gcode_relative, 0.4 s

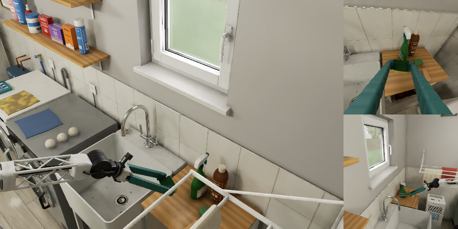R 685 -204 165, 69 -25 -68, -34 -94 0, 78. Camera -10 -897 1300, 59 55 -59, 68 -73 0

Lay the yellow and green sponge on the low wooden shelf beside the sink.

G91 G1 X0.3 Y0.6 Z-60.3 A0.0 B0.0 C0.0 S77.2
